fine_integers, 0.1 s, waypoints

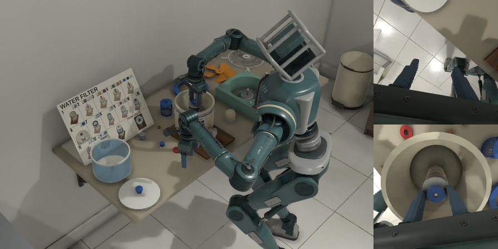R 444 10 908, 0 1 -100, 81 -59 0, 42. L 339 398 925, 1 0 -100, 0 -100 0, 64. Base. Camera -133 1730 2297, 26 -72 -64, -94 -34 0
44449,970,90812,-27972,-14168,-81,4177,33919,39773,92533,31397,17,154,6425,0,0,0

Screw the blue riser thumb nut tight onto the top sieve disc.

44475,945,90875,-27957,-14183,-4,3137,33947,39737,92526,31340,40,158,6425,0,21,1
